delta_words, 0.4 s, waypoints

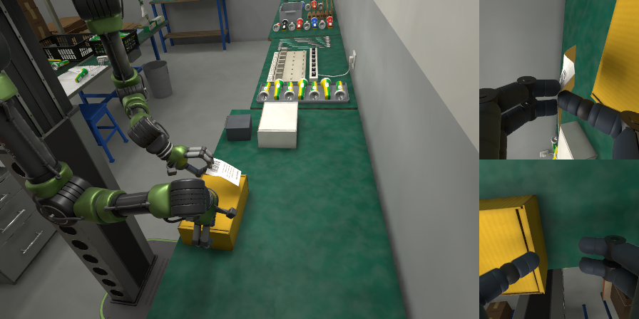R -156 661 499, -7 100 2, -22 0 -98, 37, tips 0 -28 129, 12 26 131, -12 26 131. L -150 597 715, 94 31 -13, -30 95 9, 0, tips 0 6 129, 12 -7 130, -12 -6 131. Base. Camera 796, -7 63 78, 99 11 0

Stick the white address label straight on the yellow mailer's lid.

R right 0t500500500i500499500m500499499 L left 33 down 7 near 41 tipnear 3 cw 4 tipright 3t500497499i500503498m500502499 B500500500
